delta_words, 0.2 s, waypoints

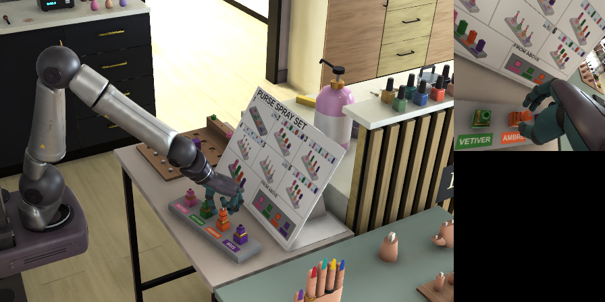R -6 947 1273, -1 100 0, 97 1 24, 27, tips 15 26 124, 24 67 126, 7 68 126, -10 40 66, -22 39 59. Base. Camera 1033, 0 51 86, 100 -1 0

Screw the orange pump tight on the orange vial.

R right 1 up 1 near 1 ccw 25 tipright 1 open 1t500500500i500500500m500500500r500500500l500500500 B500500500
